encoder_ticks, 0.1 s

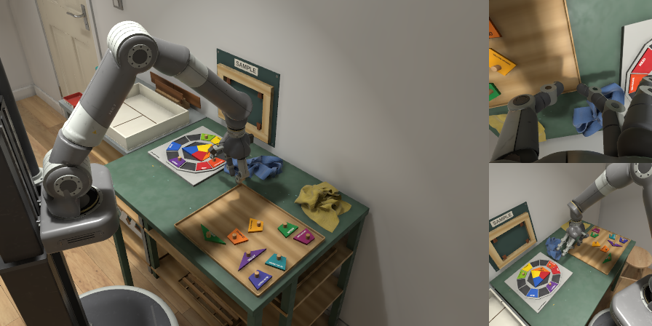R joints 0 29 11 107 -19 52 -99, 576 91 98, 0 2 -100, -15 99 2, 24, tips 0 -25 176, 30 124 158, 0 22 178, -30 124 158. Torso joints 721. Camera 187 -997 1009, 29 75 -60, 94 -35 2
2043,2376,2170,3267,1832,2635,926,24,0,-25,176,30,124,158,0,22,178,-30,124,158,721

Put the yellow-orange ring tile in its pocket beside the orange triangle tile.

2137,2380,2197,3265,1811,2643,728,24,0,-25,176,30,126,157,0,22,178,-30,125,157,721
